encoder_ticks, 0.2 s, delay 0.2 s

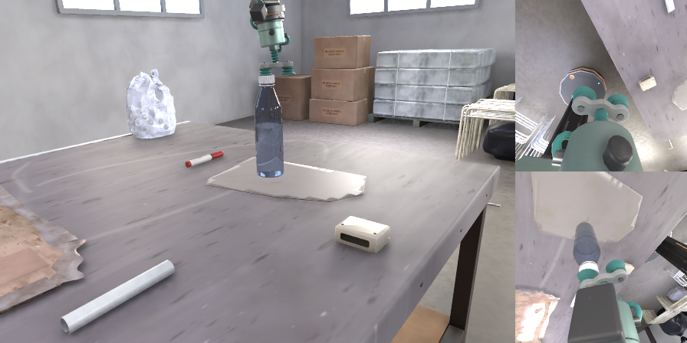R joints 119 33 -20 50 2 -72 55, 559 -641 253, -14 4 -99, -99 7 14, 0. L joints 136 -16 50 75 45 -55 8, 522 -88 353, 0 0 -100, 0 -100 0, 40. Torso joints 689. Camera 674 204 317, -7 -95 -31, -100 9 -3
3406,2423,1823,2614,2067,1226,2670,0,3592,1863,2616,2899,2562,1420,2138,40,689

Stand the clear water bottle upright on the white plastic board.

3382,2468,1795,2584,2052,1218,2632,0,3593,1864,2616,2901,2562,1420,2137,40,689
